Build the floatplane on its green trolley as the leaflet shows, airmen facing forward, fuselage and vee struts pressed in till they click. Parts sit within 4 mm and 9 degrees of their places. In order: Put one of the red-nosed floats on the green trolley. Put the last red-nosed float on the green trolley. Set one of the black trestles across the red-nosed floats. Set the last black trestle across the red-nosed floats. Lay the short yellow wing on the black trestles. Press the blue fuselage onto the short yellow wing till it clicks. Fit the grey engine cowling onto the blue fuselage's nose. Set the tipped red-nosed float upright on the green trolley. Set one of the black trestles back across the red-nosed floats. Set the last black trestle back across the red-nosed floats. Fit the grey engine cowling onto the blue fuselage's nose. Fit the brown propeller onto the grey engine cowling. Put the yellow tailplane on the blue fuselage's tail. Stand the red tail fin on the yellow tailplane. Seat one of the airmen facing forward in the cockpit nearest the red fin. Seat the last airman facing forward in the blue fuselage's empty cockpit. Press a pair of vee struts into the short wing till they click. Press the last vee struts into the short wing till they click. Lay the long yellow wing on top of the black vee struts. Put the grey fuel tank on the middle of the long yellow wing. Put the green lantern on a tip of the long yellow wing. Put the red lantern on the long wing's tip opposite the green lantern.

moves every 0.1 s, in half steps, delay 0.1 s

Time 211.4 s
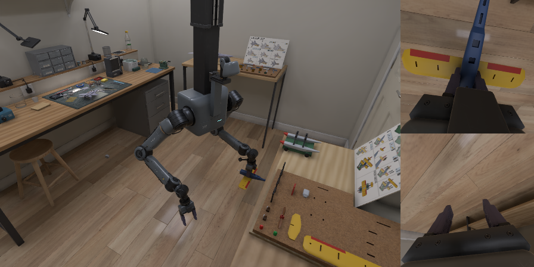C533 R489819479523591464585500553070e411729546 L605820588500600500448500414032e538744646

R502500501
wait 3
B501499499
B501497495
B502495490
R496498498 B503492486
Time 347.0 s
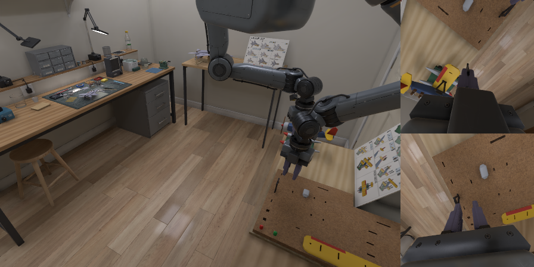C533 R584646406500600500579500439026e638537363 L605630451500600499400500502004e524567482

R480524512500486500500 L558464585502458501500
R492516503500494500500 L557468587502458501500
L558470585500458500500
R500502500 L559474588500458500500
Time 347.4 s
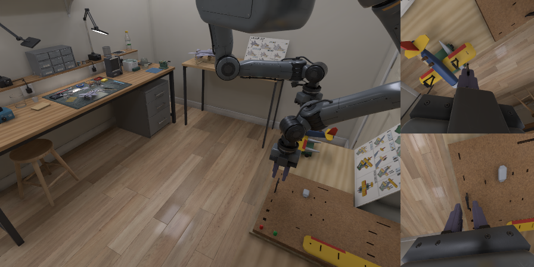C533 R578652409500600499587500451026e635542370 L619621473500600499406500467004e533566481

L558478590502458501500
L558482590503458499500
L558490590501456498500
L559498592500456500500
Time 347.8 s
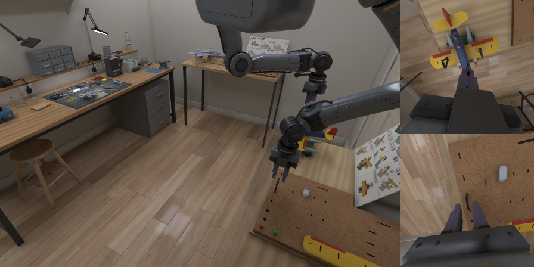C533 R579652409500600500587500450026e635542370 L631617490500600499419499442004e542563485

L557516587500460500500
L552538580501462498500
L542564564501470498500
L530582547503478499500
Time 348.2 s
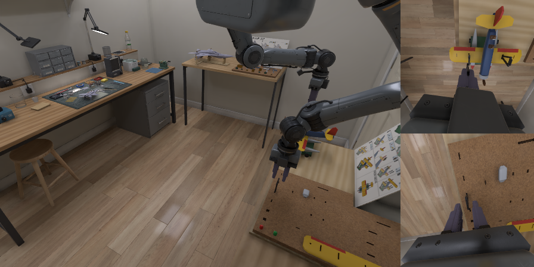C533 R579652409500600500587500450026e635542370 L643621509500600499442499419004e555557495

L516580526503488499500
L505566512501494498500
L502544501
L501524498
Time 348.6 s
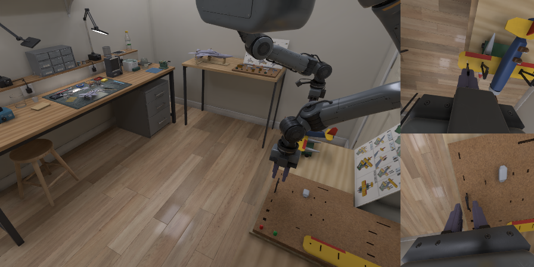C533 R579652409500600500587500450026e635542370 L647638516500600499452500412004e566549501

hold
hold
hold
hold
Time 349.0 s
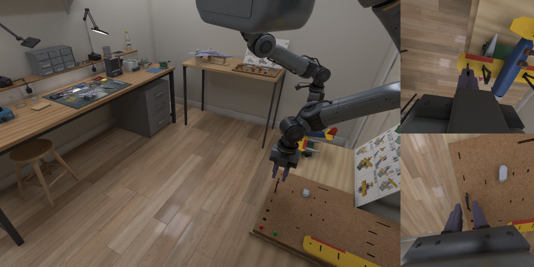C533 R579652409500600500587500450026e635542370 L648640516501600500452500413004e566548501

R500514500
R500528500
R497532501e484516496
R500532500e480518486
